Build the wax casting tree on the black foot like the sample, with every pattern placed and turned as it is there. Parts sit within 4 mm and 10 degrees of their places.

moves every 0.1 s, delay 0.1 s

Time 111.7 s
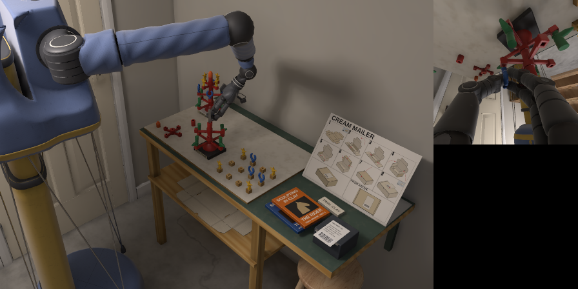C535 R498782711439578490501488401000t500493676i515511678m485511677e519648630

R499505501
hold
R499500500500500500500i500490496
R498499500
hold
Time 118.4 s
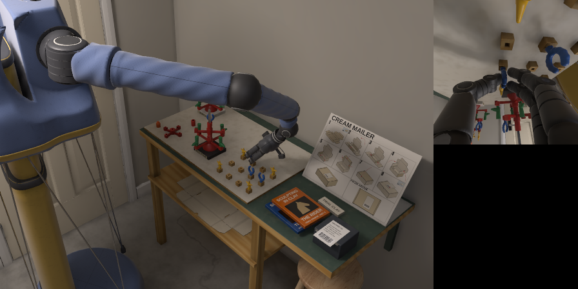C535 R545808666452580536431491429002t500486677i515510678m485511678e522673566

Rt500505500m500495500
R499495500t500504498i500497498m500498499
R499489501t500508496i500494497m500495497
R496482503500501499500t500511494i500491495m500492496
R492475506500503499500
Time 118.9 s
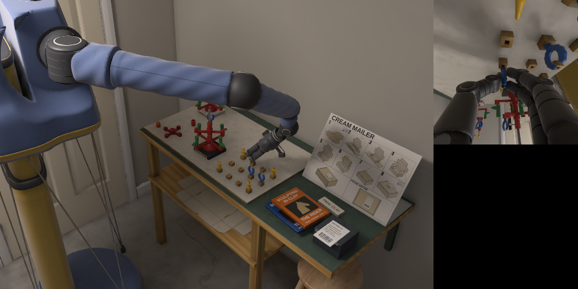C535 R544804667453580537430491429000t500490676i515508678m485509678e522672564

R484469511499507499500t500510496i500490496m500492497
R476465517498513498500e494492471
R470465521498519498500e492495465
R469467522499523498500e490500463
R469470522500525499500e489502466
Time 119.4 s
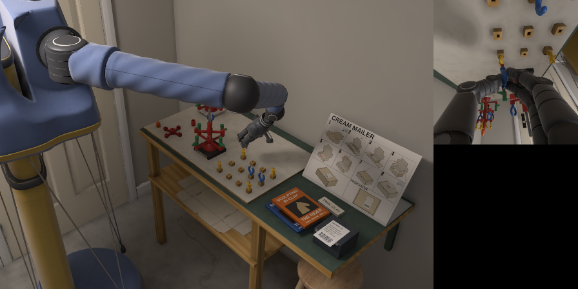C535 R531787676468583546412492454000t500490676i515508678m485509678e518667548

R469472522501525500500e489504470
R468473523502525501500
R465475525503524501500
R464480527504520501500
R463491527504516501500
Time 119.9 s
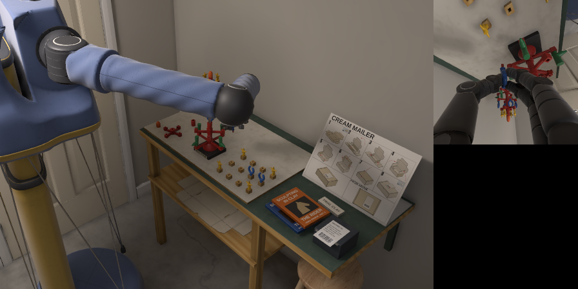C535 R515776689489581558401492492000t500490676i515508678m485509678e514670538

R470500521503510502500
R485503511502505501500e501505504
R496503503e500501501
Re499501498
hold
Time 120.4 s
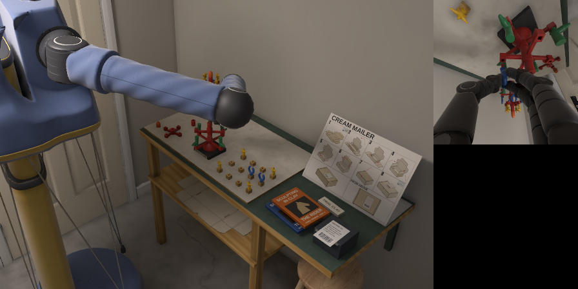C535 R510777693493579561400491499000t500490676i515508678m485509678e514673539

R498499500
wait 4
R499499501
hold
hold
hold
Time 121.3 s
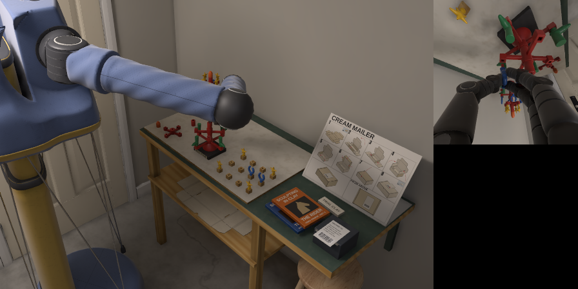C535 R510778694492579561400491499000t500490676i515508678m485509678e515673539

R499500500500498501500
R499502500501497503500
R499503500501497503500
R499503500
R499503500
R498504500
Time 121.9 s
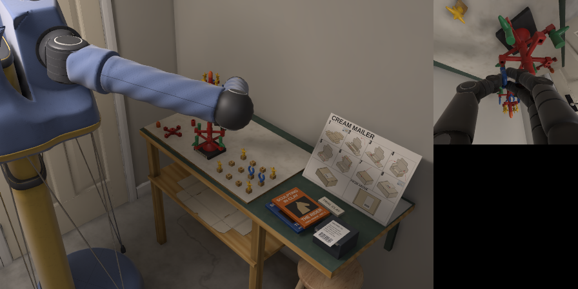C535 R510780693488578561401488496000t500490676i515508678m485509678e514674540

R498504500
R498505500
R499506500
R499506500
R499503501
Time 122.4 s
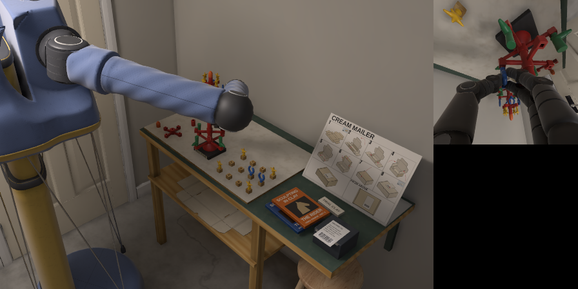C535 R510783693488578561401488496000t500490676i515508678m485509678e514676540

hold
R498499500500500500500
hold
R499499500
hold
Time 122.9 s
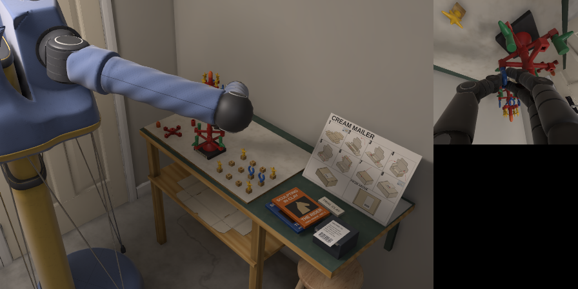C535 R510783693488578561401488496000t500490676i515508678m485509678e514676540

Rt500506497i500492496m500493497
Rt500502499i500497499m500498499
Rt500499500i500501500m500501500
Rt500498500i500502500m500502500
Rt500497500i500503500m500504500
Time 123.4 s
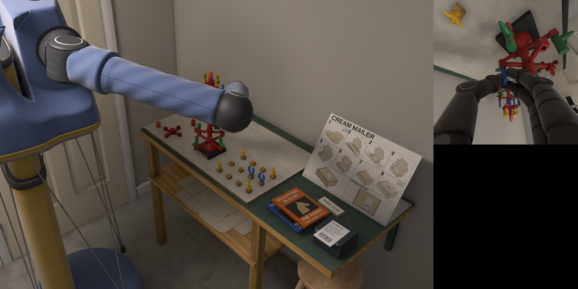C535 R510783693487578561401488496000t500489676i515510678m485510678e514676540

Rt500495500i500504500m500505500
Rt500490500i500509500m500508500
hold
Rt500496501
Ri500502500
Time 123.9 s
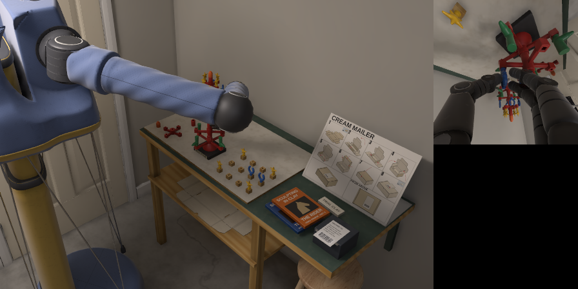C535 R510783693487578561401488496016t500479676i515518678m485518678e514676540

R498497501
R498488501
R500479498500499500500
R509479485499497500500
R517487471499493499500e493484479
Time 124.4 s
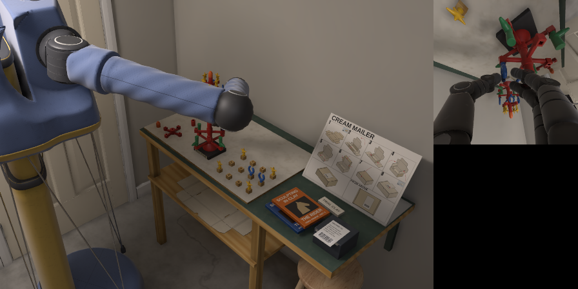C535 R511777691487578561401488494017t500480677i515519678m485519678e514673537

R525498460498488498500
R527506457497483498500
R528512457497480499500
R527514459498478499500
R526516460498477499500e505491511
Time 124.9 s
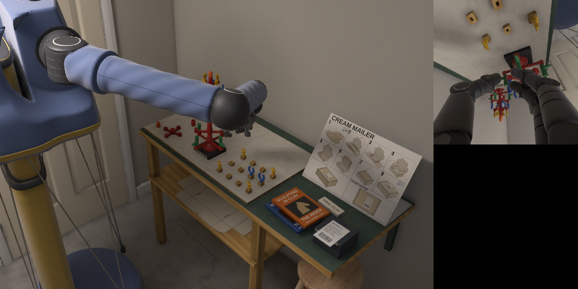C535 R525781669472581552407490465017t500480677i515519678m485519678e511668531

R525518460499476499500e510491519
R525521460500477500500e512493524
R525525460500479501500
R523531463500483501500
R519534469500488500500
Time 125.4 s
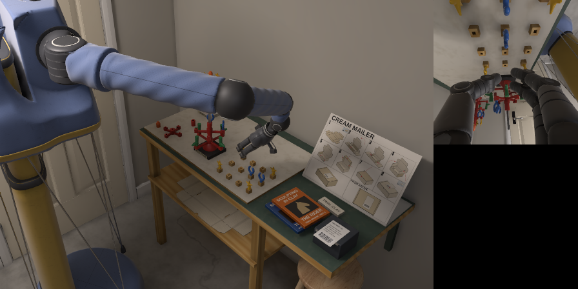C535 R538793648454580539426490434017t500480677i515519678m485519678e516665541

R510526481500493500500
R503513492
hold
hold
hold
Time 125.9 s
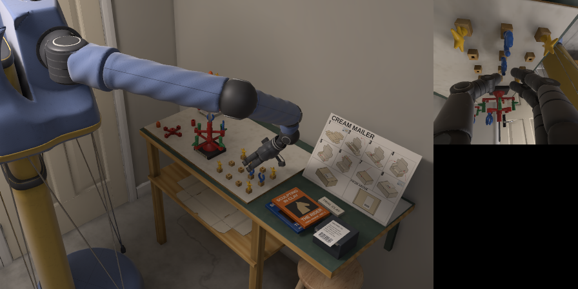C535 R541801643451580536430490429017t500480677i515519678m485519678e517667545

hold
R499505501500500499500t500496500i500504500m500504501
R498511501
R497514501i500503500m500503500
R498513500499501499500
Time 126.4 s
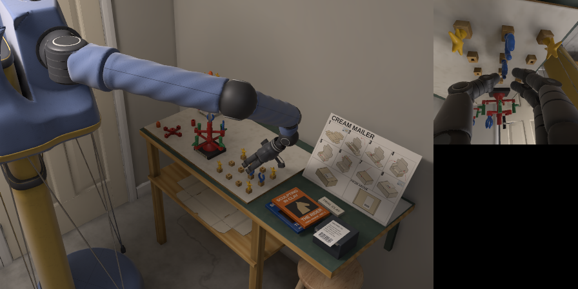C535 R541806644452580536430490429024t500476677i515522678m485522678e517670546

R498510500
R498505500500500499500
R498502500
R499500500
hold
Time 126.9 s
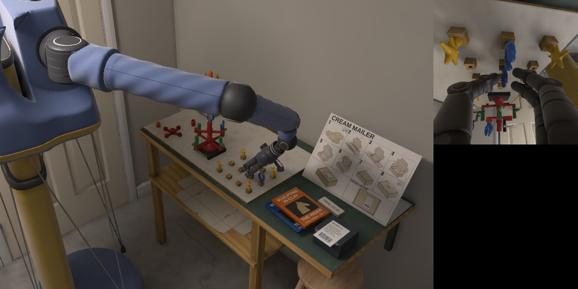C535 R541808643453581536430491429024t500476677i515522678m485522678e517672547

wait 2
Rt500506500i500494500m500495500
hold
Rt500506500i500494500m500495500
Rt500506500i500494500m500495500
Rt500506500i500494500m500495500
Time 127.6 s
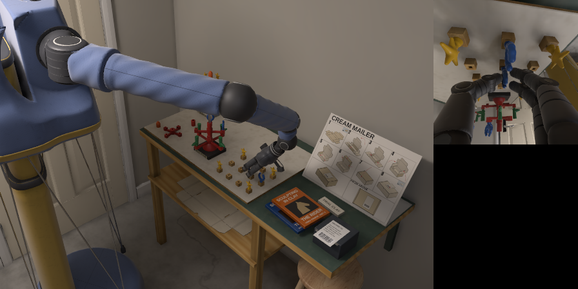C535 R541808643453581536430491429009t500484677i515515679m485516678e517672547

Rt500506500i500494500m500495500
Rt500506500i500494500m500495500
Rt500505500i500495500m500495500
R499495501t500501500i500498500m500498500
R498489501t500505497i500496497m500497498
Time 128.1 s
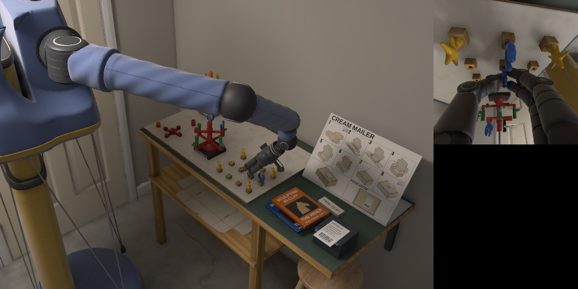C535 R541808643453581536430491429000t500489678i515510679m485512679e517671547

R495481503499502500500t500509495i500492496m500494497
R490475507496506499500t500513494i500490495m500491496
R483472512492513498500t500511495
R476473517487521497500t500508496i500493497e493489482
R474474519485529496500t500506498i500494498m500493497e494490482
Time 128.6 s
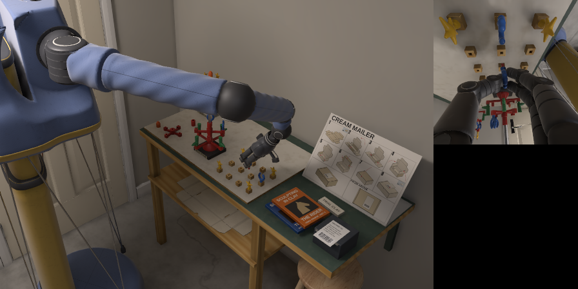C535 R535797648462586535418486445000t500492676i515508678m485511678e515666538

R474477520484533495500t500507497m500492497
R475480519486535495500t500508497i500493497
R476482518488536494500t500509496i500492496m500491496
R478484516490537494500e501498502
R478485516493537493500e503501507
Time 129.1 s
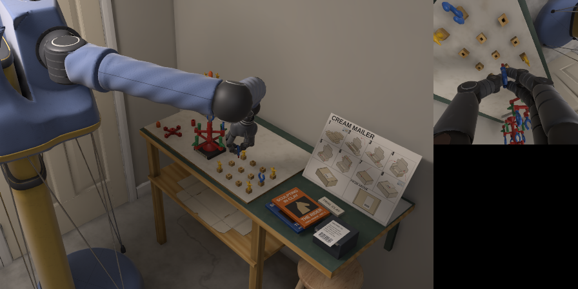C535 R524788657491596528401489507000t500491676i515508678m485511678e513664535

R479486515495535493500e505504512
R479487514497534493500
R480488514499533492500
R481489514501531492500
R481490514502529492500
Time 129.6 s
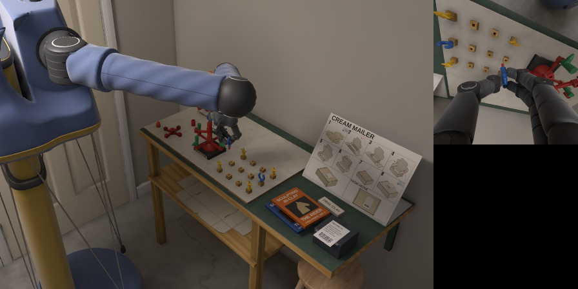C535 R515782664520596522422502562000t500491676i515508678m485511678e517665545

R481491513503528492500e512498541
R482491513504526492500
R482491513505525493500
R482493512506523493500e510497554
R483493512506521493500e510486564
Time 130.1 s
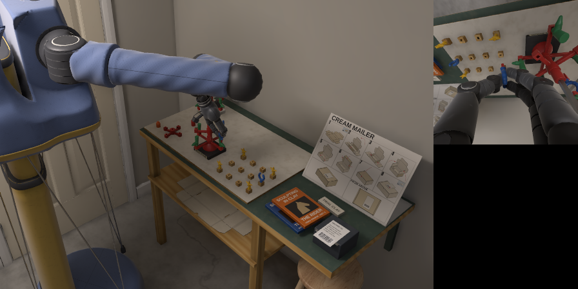C535 R507778670541590516458502591000t500491676i515508678m485511678e523663570

R482493512506519493500e507477572
R483491513506519493500e503472577
R483494514506517494500e498473579
R481501513505513495500e493478576
R482503512504511496500e488476573
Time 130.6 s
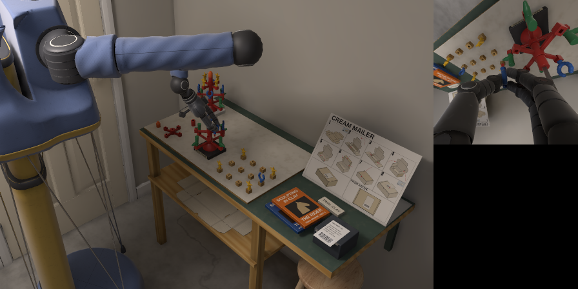C535 R499776676555583512487494599000t500491676i515508678m485511678e524651609

R483502512504510496500e483475573
R484502511503509496500e480477569
R489503507e484484546
R495502502500502499500e493490518
R499501499t500507497i500493497e499495502
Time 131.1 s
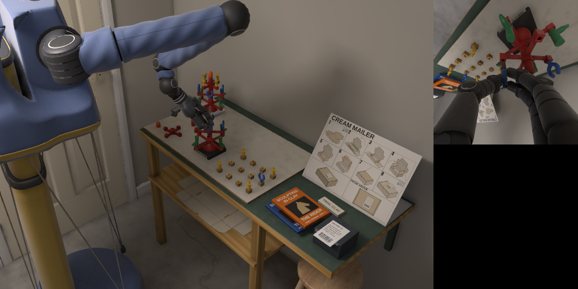C535 R494777681560579509498490599000t500491676i515508678m485511678e515640639

Rt500505498i500495498m500493497
hold
hold
R497500501502504499500e496495509
R497502501504507498500e489487524
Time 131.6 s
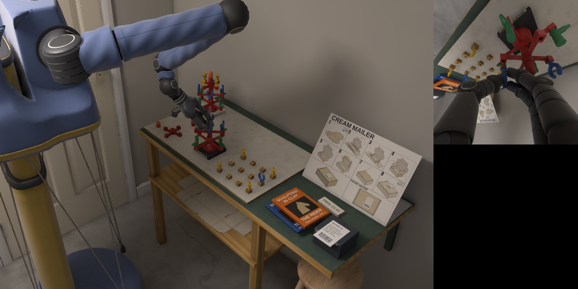C535 R494778680561579509500489599000t500491676i515508678m485511678e514639641

R497502502504506498500e487487526
R497502501502504499500e492490515
R498502499e495493508
R499504499e496495506
R499505500e498499504
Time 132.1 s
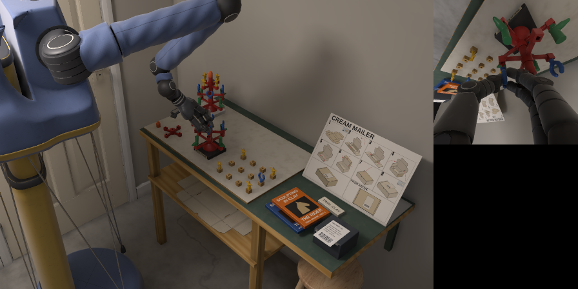C535 R494780680563578508506485599000t500491676i515508678m485511678e508633652

R498506500
R498505500
R498505500
hold
R499501500
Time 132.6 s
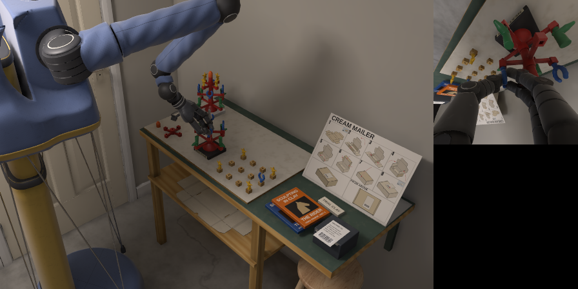C535 R494783680562578508506485599000t500491676i515508678m485511678e508636654

hold
hold
R498498501
hold
Rt500504498i500496498m500494497
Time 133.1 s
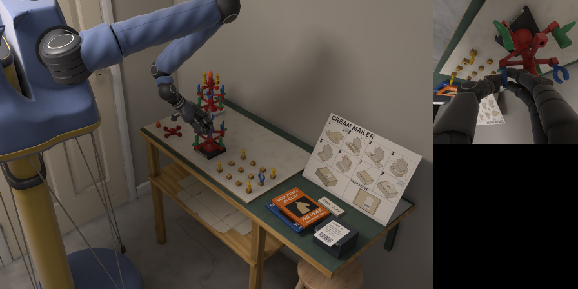C535 R494783680562578508506485599000t500491676i515509678m485511678e508636654

Rt500501499i500499499m500498499
Rt500499500i500501500m500501500
Rt500498500i500502500m500502500
Rt500497500i500503500m500504500
Rt500495500i500504500m500504500
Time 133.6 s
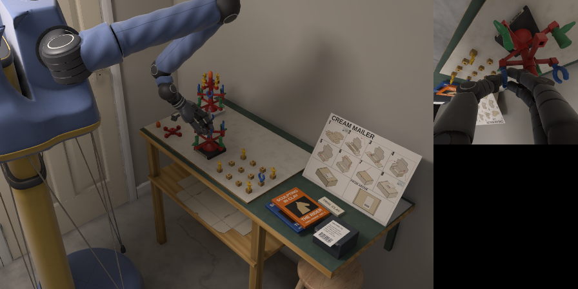C535 R494783680562578508506485599002t500488676i515511678m485514678e508636654

Rt500490500i500508500m500507500
Rt500491501m500504500
Rt500494501m500503500
Rt500499500
R498497500
R498488500
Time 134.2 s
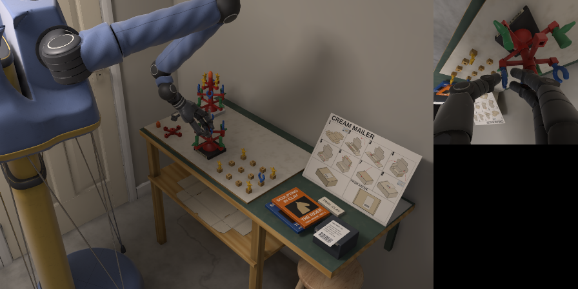C535 R494783680562578508506485599017t500480676i515519678m485519678e508636654

R501479499500501500500
R511473491500503501500
R522474481500505501500e515472452
R535485471500509502500e518481441
R542498466499513503500e520493436
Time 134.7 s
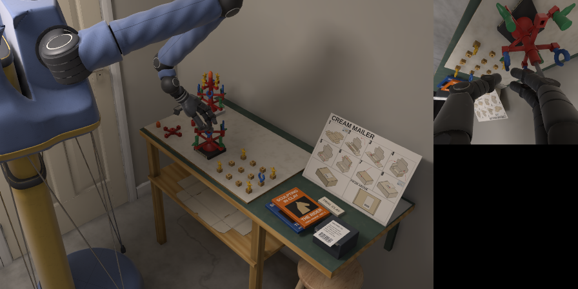C535 R501773675562578505511485598016t500480676i515519678m485519678e512624638

R544507465499516503500e518502442
R543511466499518503500e515507449
R541514467498519502500e512511460
R540516468498519501500e510514467
R539518469498519500500e511525467
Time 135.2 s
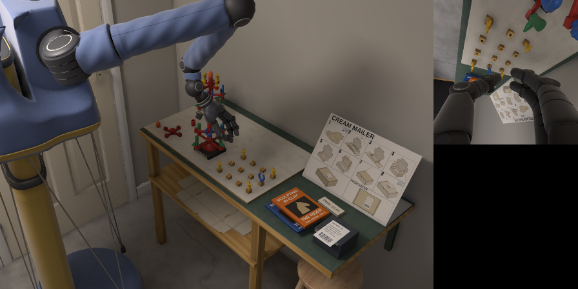C535 R523778656556582485541488590016t500480676i515519678m485519678e519627615

R539520468498519499500e512535464
R539524467498517498500
R539527468498515498500
R535533471498512498500
R529535475499509498500e505541480
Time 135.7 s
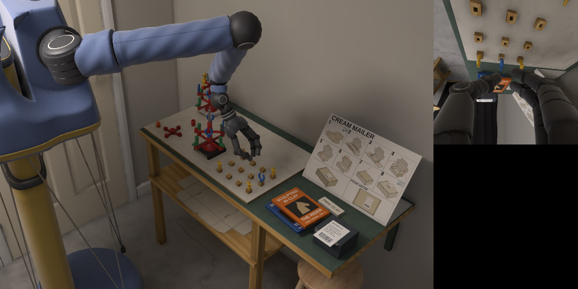C535 R545791639549580466567490574016t500480676i515519678m485519678e524643602

R516525485e504535480
R505511494e502519487
Re501506498
hold
hold
